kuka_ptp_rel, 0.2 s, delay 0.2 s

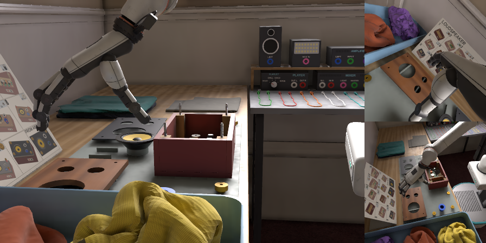R joints -15 23 100 10 25 -29, 691 218 138, -1 1 -100, 91 42 -1, 136, tips 21 -38 162, 30 167 165, 6 168 166, -18 168 160, -40 165 132. Torso joints 450. Base. Camera 257 999 347, 29 -93 -23, -96 -29 -2

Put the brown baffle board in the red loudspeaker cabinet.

PTP_REL {A1 -2.10, A2 3.70, A3 -2.51, A4 -13.98, A5 -0.35, A6 19.19}
SET_middle({middle_x 0.0, middle_y 1.3, middle_z 0.0})
